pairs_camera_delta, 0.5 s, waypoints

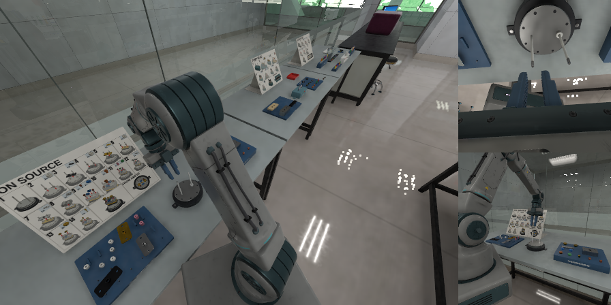R -217 85 654, 29 81 50, 62 -56 55, 19. Base. Camera 697, 0 -71 -71

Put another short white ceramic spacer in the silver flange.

position x=-151 y=+128 z=-65 grip=+7 | base forward=+0 left=+0 turn_left=+0.0
